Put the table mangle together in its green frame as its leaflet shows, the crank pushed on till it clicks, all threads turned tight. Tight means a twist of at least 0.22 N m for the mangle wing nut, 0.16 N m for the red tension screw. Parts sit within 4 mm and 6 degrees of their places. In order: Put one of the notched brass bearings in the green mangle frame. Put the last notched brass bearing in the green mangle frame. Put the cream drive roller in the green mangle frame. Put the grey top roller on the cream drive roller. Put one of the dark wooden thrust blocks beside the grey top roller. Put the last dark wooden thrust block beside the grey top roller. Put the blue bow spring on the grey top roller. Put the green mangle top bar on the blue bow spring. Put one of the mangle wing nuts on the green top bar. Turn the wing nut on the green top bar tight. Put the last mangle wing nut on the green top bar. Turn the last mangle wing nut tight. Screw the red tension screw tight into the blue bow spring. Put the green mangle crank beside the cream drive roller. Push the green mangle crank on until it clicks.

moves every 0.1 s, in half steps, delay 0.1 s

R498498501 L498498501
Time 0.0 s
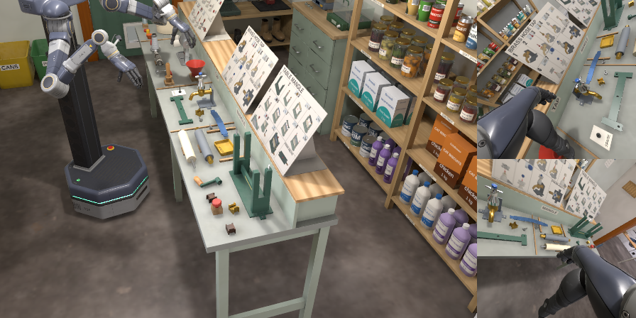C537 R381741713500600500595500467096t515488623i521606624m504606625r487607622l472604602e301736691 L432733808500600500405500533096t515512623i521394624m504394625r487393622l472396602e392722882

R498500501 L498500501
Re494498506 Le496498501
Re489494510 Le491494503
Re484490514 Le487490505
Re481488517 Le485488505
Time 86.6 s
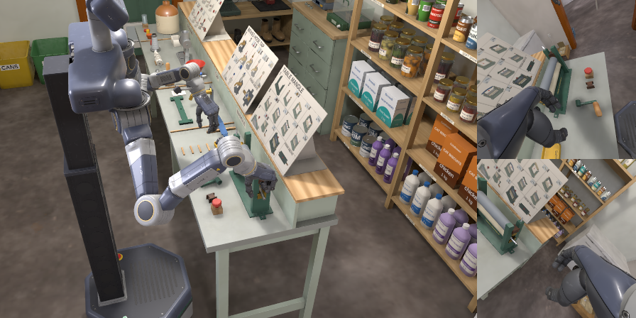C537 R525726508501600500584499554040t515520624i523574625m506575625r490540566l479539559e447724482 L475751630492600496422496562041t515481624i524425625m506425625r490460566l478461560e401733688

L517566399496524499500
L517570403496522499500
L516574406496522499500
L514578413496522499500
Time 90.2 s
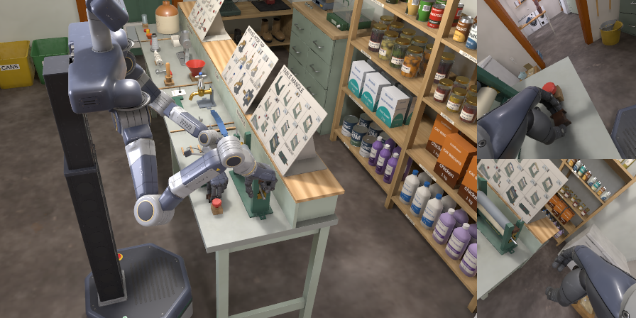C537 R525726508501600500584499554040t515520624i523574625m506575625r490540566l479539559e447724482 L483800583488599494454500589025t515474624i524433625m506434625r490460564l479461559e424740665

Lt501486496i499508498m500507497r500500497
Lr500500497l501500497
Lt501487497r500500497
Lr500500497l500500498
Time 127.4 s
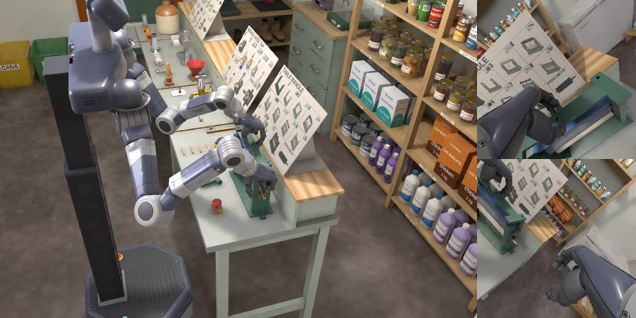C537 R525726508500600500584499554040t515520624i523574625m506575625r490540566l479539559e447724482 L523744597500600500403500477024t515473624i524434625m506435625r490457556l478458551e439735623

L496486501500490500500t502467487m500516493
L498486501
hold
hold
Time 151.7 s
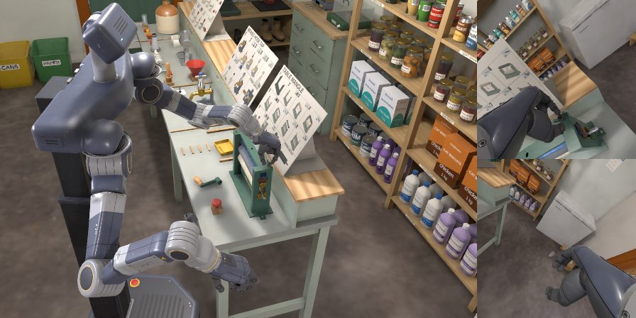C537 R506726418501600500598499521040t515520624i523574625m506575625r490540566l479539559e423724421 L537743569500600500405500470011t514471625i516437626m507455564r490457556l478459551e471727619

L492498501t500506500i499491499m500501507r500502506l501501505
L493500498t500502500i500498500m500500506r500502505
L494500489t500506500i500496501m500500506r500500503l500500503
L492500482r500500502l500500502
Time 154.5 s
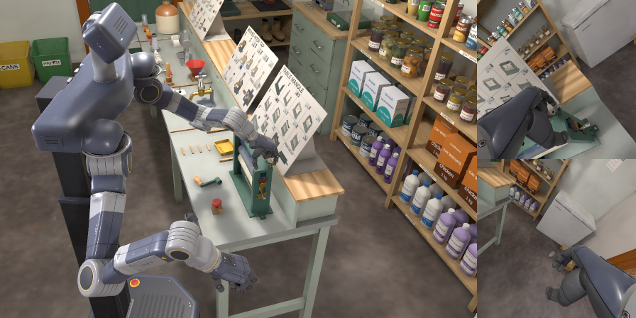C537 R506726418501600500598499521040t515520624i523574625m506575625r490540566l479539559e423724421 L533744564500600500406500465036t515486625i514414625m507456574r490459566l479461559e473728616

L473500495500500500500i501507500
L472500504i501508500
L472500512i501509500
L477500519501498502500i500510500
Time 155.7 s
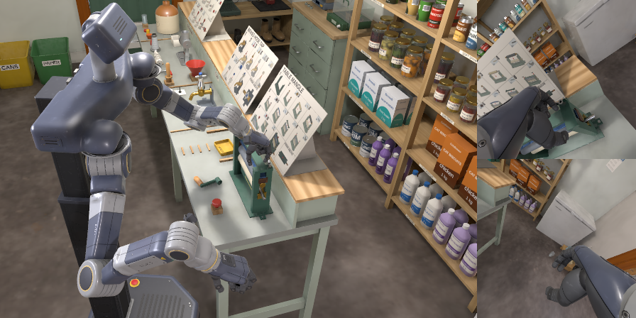C537 R506726418501600500598499521040t515520624i523574625m506575625r490540566l479539559e423724421 L529744570500600500407500464030t515486625i515427625m507456574r490459566l479461559e468730620

L523500492i499492500
L517500483i500493500
L510500480i501494500
L502500476
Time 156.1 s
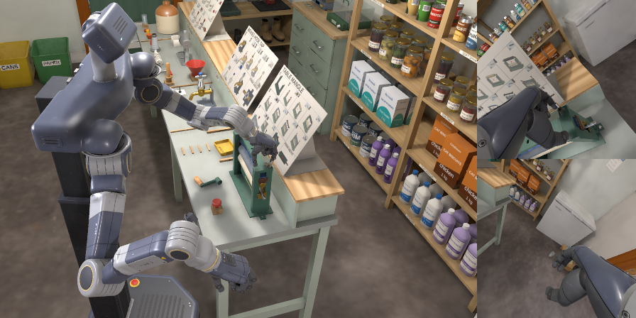C537 R506726418501600500598499521040t515520624i523574625m506575625r490540566l479539559e423724421 L533744569499600500407499463033t515486625i514420625m507456574r490459566l479461559e471728618

L494498477499498498500
L488498479i502501501
L481500481500500500500i502503501
L476500487i502505501e503500497
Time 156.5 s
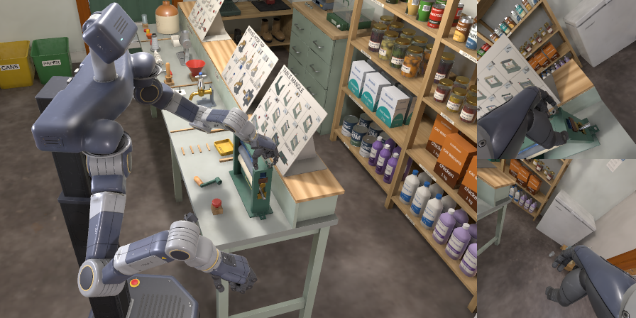C537 R506726418501600500598499521040t515520624i523574625m506575625r490540566l479539559e423724421 L533744564500600500408500462037t515486625i514414625m507456574r490459566l479461559e473728615

L473500495i501507500e497502503
L471500502i501509500
L472500510i500510500
L476500517500498500500i500510500
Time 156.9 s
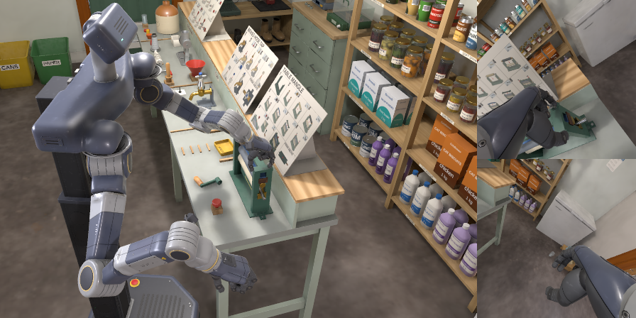C537 R506726418500600500598500521040t515520624i523574625m506575625r490540566l479539559e423724421 L529744562500600500407500462037t515486625i516414626m507456574r490459566l479461559e473729615

L483500525i499508500
L491500529i499505499
L501500527501498502500i499502499
L509500526i499499500
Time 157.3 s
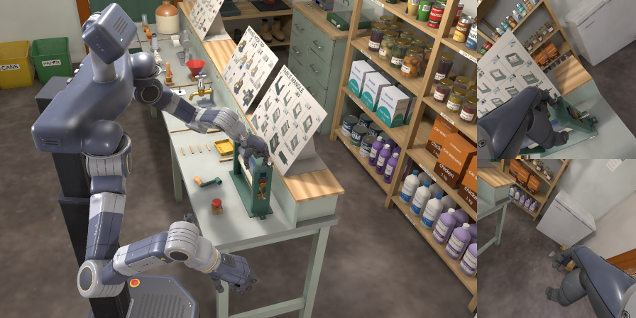C537 R506726418501600500598499521040t515520624i523574625m506575625r490540566l479539559e423724421 L526744566500600500408500462031t515486625i516425626m507456574r490459566l479461559e469730617

L514500523500498500500i498496500
L519500517i498494500
L522500509500498500500i498493500
L523500500i499492501
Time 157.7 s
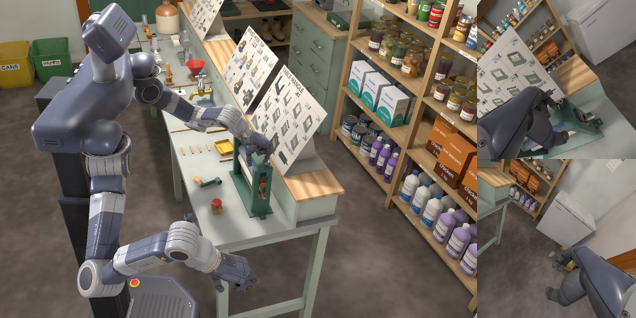C537 R506726418501600500598499521040t515520624i523574625m506575625r490540566l479539559e423724421 L528744570500600500408500461030t515486625i515427625m507456574r490459566l479461559e468730619

L522500490i500492501
L517500488i500493500e519488493
L509500490i501494500e512490498
hold
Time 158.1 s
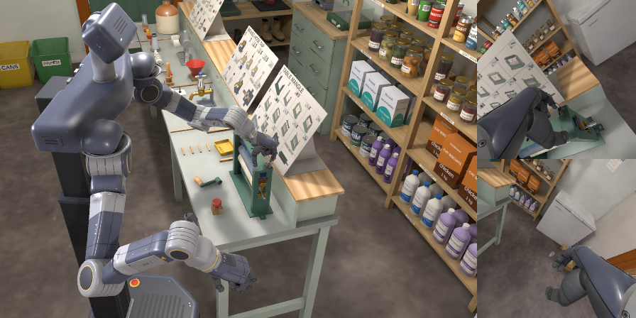C537 R506726418501600500598499521040t515520624i523574625m506575625r490540566l479539559e423724421 L533744569499600501408500460034t515486625i514419625m507456574r490459566l479461559e472728617

hold
Li501500500
L497498499i501502500
L499500490500498500500i502503500
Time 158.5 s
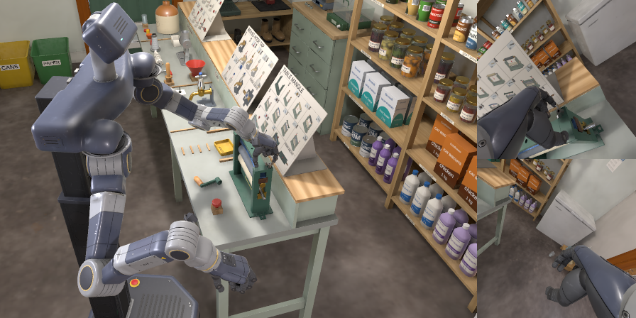C537 R506726418501600500598499521040t515520624i523574625m506575625r490540566l479539559e423724421 L534744568500600500408500460036t515486625i514415625m507456574r490459566l479461559e472728617

L502500480i502504500
L496498476i502504500
L488498477i501504500
L483500481i501505500
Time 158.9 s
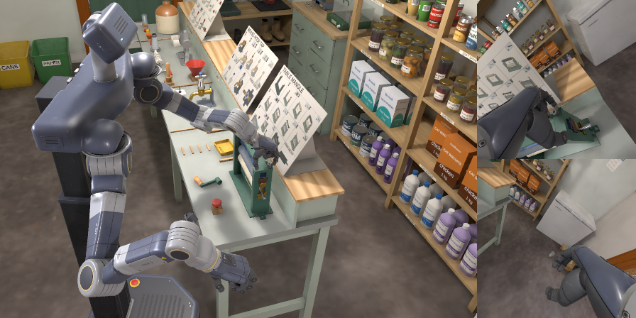C537 R506726418501600500598499521040t515520624i523574625m506575625r490540566l479539559e423724421 L534744564499600501409500459035t515486625i515416625m507456574r490459566l479461559e474727615

L478500486
L473500495500500500500i501506500
L471500502500498500500i500507500
L474500509
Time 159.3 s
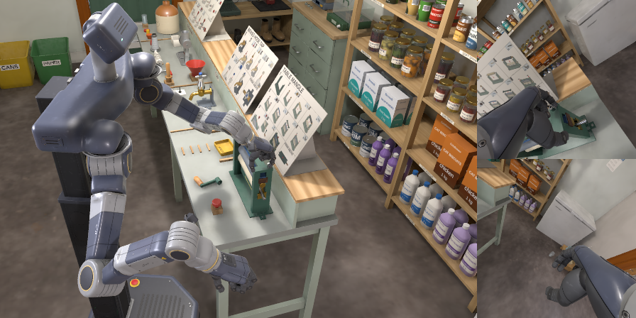C537 R506726418501600500598499521040t515520624i523574625m506575625r490540566l479539559e423724421 L530744562500600501409500459035t515486625i516417625m507456574r490459566l479461559e474728613

L476500517i499507500
L483500523
L490500527498498501500
L499500528i499501499e491498516
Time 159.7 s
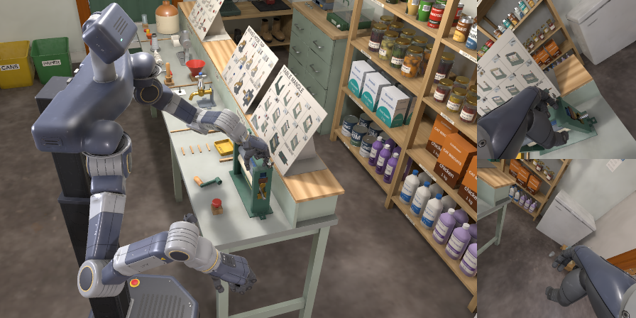C537 R506726418501600500598499521040t515520624i523574625m506575625r490540566l479539559e423724421 L526744565500600500409500458032t515486625i516424626m507456574r490459566l479461559e471730615

L507500527500498500500i499499499
L514500523i498496500
L519500517500498500500i498494500
L522500509i498493501
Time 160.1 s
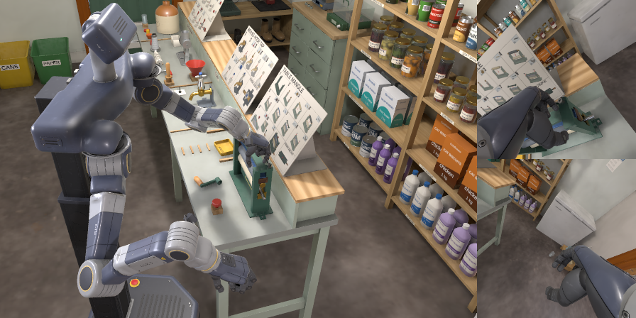C537 R506726418501600500598499521040t515520624i523574625m506575625r490540566l479539559e423724421 L528744569500600500409500458030t515486625i515426625m507456574r490459566l479461559e469730618

L524500502500498500500i499492500
L521500495i500492500
L519500487i500493500
L512498481i501495500
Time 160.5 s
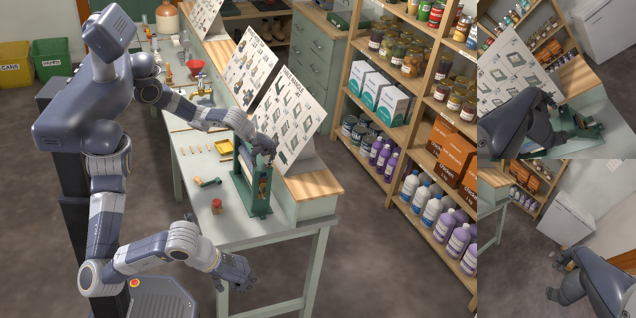C537 R506726418501600500598499521040t515520624i523574625m506575625r490540566l479539559e423724421 L533744569499600500410499456033t515486625i514420625m507456574r490459566l479461559e471728617

L505498477499498498500
L498498475i502500501
L492500477500500500500t501499500i502500501
L487500481t501494499i502507500
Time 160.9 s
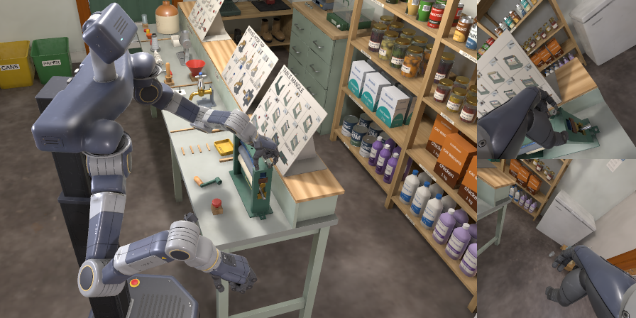C537 R506726418501600500598499521040t515520624i523574625m506575625r490540566l479539559e423724421 L534744564500600500411500455036t515486625i514414625m507456574r490459566l479461559e474728614

L483500487500500500500t501490499i502513500m500500497r500500497l500500498
L479500495t501487498i502517499e498500501
L475500502t500493499i501512499m500500497r500500497l501500497e494500506
L475498509t500495499i500512498m500500497r500500497l501499498
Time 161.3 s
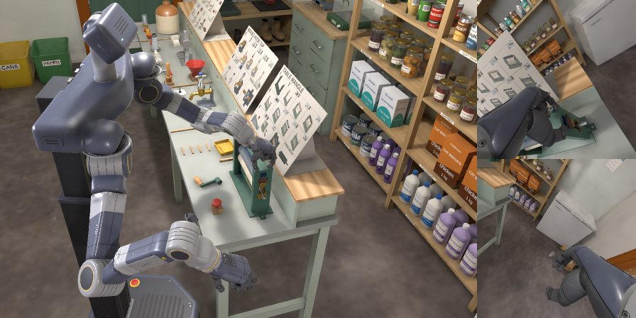C537 R506726418500600500598500521040t515520624i523574625m506575625r490540566l479539559e423724421 L531744562500600500411500455022t516475623i516420626m507456571r490459563l479461557e475728612

L477498514500498500500t500497499i500512498m500500497r500500497l501499498
L485486512m500500497r500500497l500500498
L493474509501498502500t500497500i499513499m500500497r500500497l500500498
L505476513t500496500i499515498m500500497l500500498
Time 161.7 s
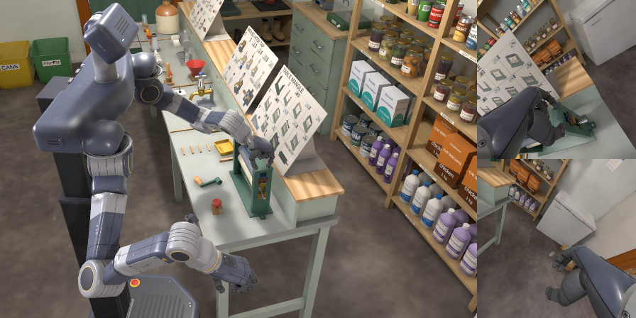C537 R506726418500600500598500521040t515520624i523574625m506575625r490540566l479539559e423724421 L530743563500600500411500455018t516471622i518422625m507456568r490459560l479460554e474728614

L516488522t500498500i499510498m500500497r500499497l500499498
L523494528t500494499i499512497m500500497l500499498
L525496529t500497500i499506499
L527498522t500494499i500506499m500499498r499499499l500499499
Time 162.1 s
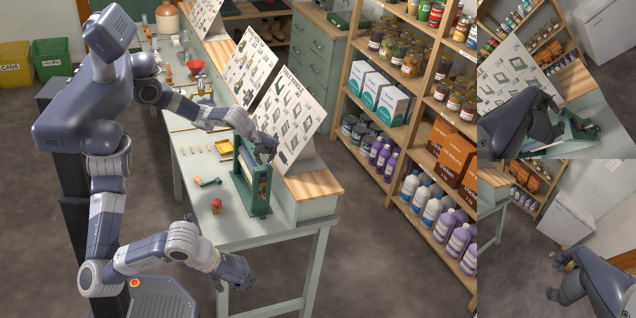C537 R506726418501600500598499521040t515520624i523574625m506575625r490540566l479539559e423724421 L534740567500600500411500455006t516467622i517436623m507456564r490459557l479459552e475726615

L525498517t499510502i499494502m500500510r500501509l501502508
L514498510
Lt499510502i499493502
Ll500500502
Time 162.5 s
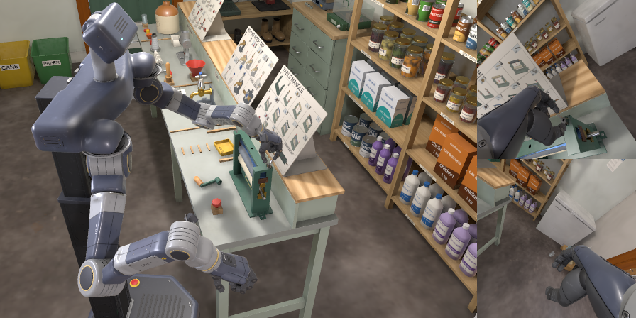C537 R506726418500600500598499521040t515520624i523574625m506575625r490540566l479539559e423724421 L538740569499600500411500455015t515474624i516432625m507457572r490460565l479461559e476725616

hold
hold
hold
L498500501500514500500
L498500501500528500500e487498524
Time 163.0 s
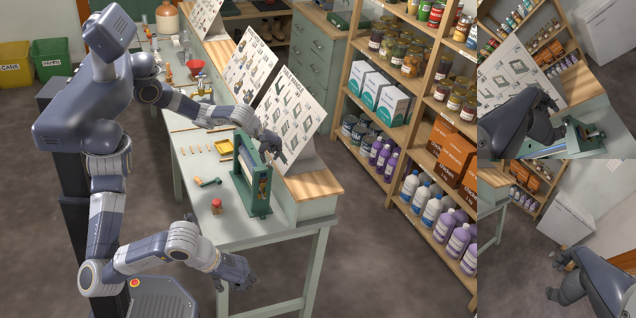C537 R506726418501600500598499521040t515520624i523574625m506575625r490540566l479539559e423724421 L538740569500600500411500454018t515476624i516431625m507456574r490460566l479461560e476725616

L497500503500542500500
L497500503500552500500
L497500503498558501500
L499500503497560499500e470498536
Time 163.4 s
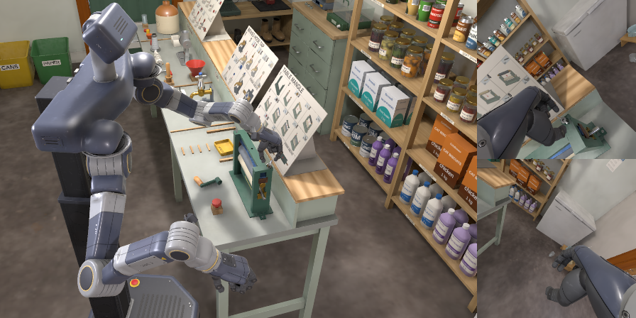C537 R506726418501600500598499521040t515520624i523574625m506575625r490540566l479539559e423724421 L538741569499600501401500483018t515476624i516431625m507456574r490460566l479461560e471725622

L499500503497558499500
L499500503500558500500
L498500501500560500500
L498500501499560498500
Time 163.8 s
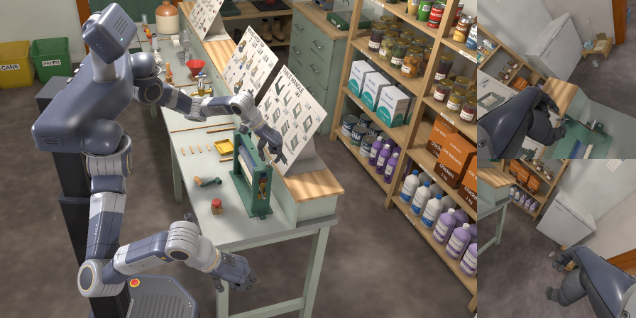C537 R506726418501600500598499521040t515520624i523574625m506575625r490540566l479539559e423724421 L538741569499600500404499528018t515476624i516431625m507456574r490460566l479461560e466725628

L499500503497560499500
L499500503498560501500
L497500503500558500500
L498500501500556500500e517478507
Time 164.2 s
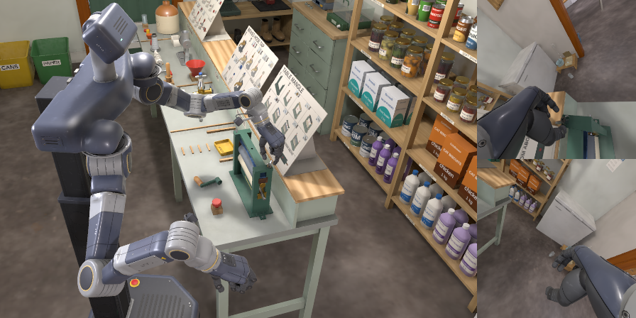C537 R506726418501600500598499521040t515520624i523574625m506575625r490540566l479539559e423724421 L538741569499600500426500568018t515476624i516431625m507456574r490460566l479461560e465722631

L498500501500548500500
L498500501499538498500
L496508501499524498500
L496516501500512500500
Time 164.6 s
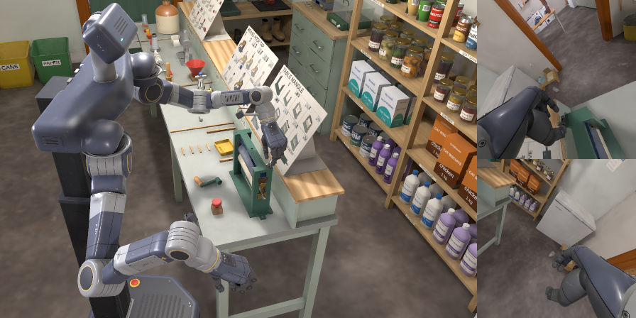C537 R506726418501600500598499521040t515520624i523574625m506575625r490540566l479539559e423724421 L538741569500600500456500590018t515476624i516431625m507456574r490460566l479461560e469718632

L496520501
L499520503t500496500i499503500
L499514503500500500500t500495500i499504500
Lt500495500i500504500
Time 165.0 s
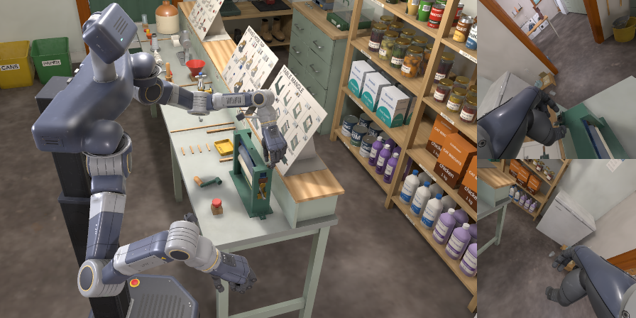C537 R506726418501600500598499521040t515520624i523574625m506575625r490540566l479539559e423724421 L538745569500600500460500592017t515475624i515431625m507456574r490460566l479461560e468720631

Lt500496500i500505500
Lt500496500i501505500
Li500505500
Lt500497500i501505500
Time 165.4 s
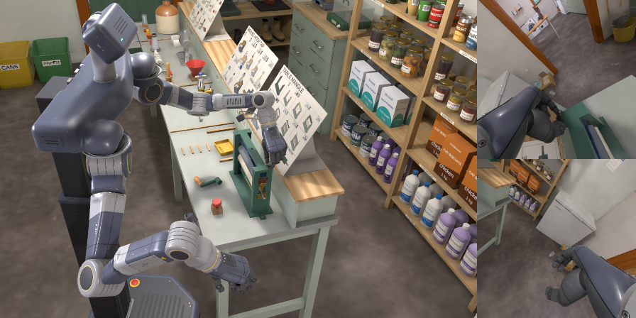C537 R506726418501600500598499521040t515520624i523574625m506575625r490540566l479539559e423724421 L538746569500600500461500592008t515469624i515437625m507456574r490460566l479461560e468720631

Lt500496500i501505500
hold
Lt500495499i501507498
Lt502480492i503521491m500500498r500500498l500500498
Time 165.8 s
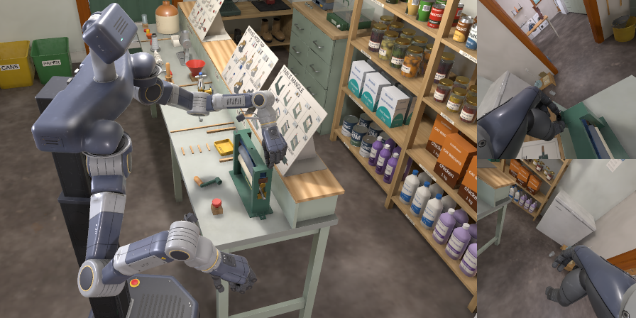C537 R506726418501600500598499521040t515520624i523574625m506575625r490540566l479539559e423724421 L538746569500600500461500592003t515466625i516441626m507456574r490460566l479461559e468720631

Lt504467484i506534482m500500497r500500497
Lt505463480i508536478m500500497l501500497
Lt504463480i508537478m500500497r500500497
Lm500500497r500500497l501500497
Lt504464481m500500497
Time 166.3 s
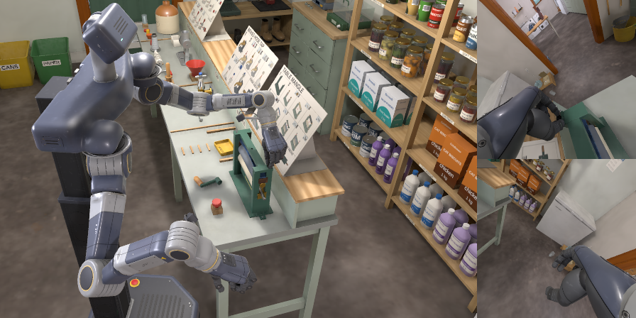C537 R506726418501600500598499521040t515520624i523574625m506575625r490540566l479539559e423724421 L538746569500600500460500592000t516464624i516442625m507456570r490460562l479461556e468720631

Lm500500497r500500497l500500498
Lm500500497l500500498
Lm500500497r500499497l500500498
L496500501500512500500
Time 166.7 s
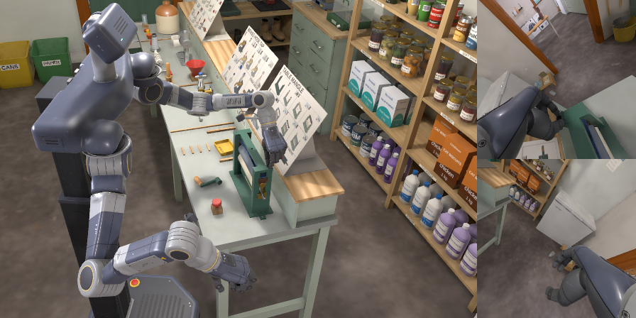C537 R506726418501600500598499521040t515520624i523574625m506575625r490540566l479539559e423724421 L538746569500600500460500592000t516464624i516442625m507456566r491460559l479461553e468720631

L498500501500532500500m500500497r499499498l500499499
L498500501500546500500
L496500501500550500500e537470489
L496500501500552500500m500499499r500499499l500499499
